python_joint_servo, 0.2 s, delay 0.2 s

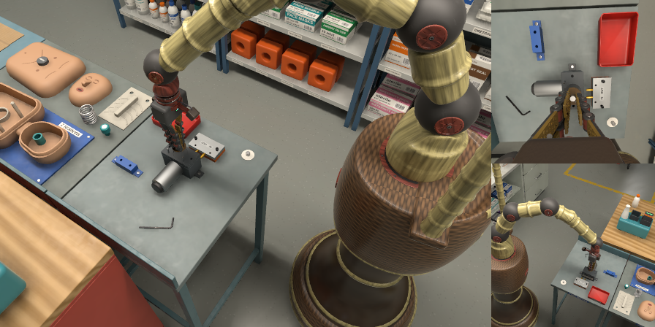R joints -11 28 33 74 0 44 21, 666 128 123, 1 0 -100, -17 -99 0, 12. Torso joints 290. Base. Camera 198 716 1017, 23 -54 -81, -92 -39 -1
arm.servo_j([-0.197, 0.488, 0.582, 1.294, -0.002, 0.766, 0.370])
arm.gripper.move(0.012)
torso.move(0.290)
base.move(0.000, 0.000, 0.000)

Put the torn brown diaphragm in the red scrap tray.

arm.servo_j([-0.125, 0.540, 0.551, 1.233, 0.001, 0.805, 0.297])
arm.gripper.move(0.008)
